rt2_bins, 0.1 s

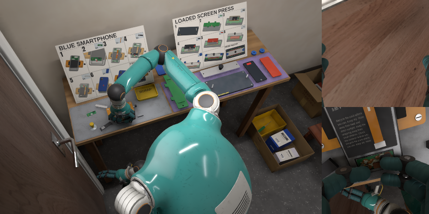R 409 -26 820, 0 -1 -100, -69 -72 0, 11, tips 0 -15 129, 12 14 131, -12 14 131. L 313 204 593, 47 53 -71, -80 -8 -59, 126, tips 0 75 145, 12 -74 147, -12 -74 147. Base. Camera -115 340 1903, 34 -42 -84, -77 -63 1

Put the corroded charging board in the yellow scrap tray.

0 128 128 128 128 128 128 246 128 128 128 128 126 128 128 126 128 128 128 128 128 128 128 0 128 128 128 128 128 128 128 128 128 128 128 128
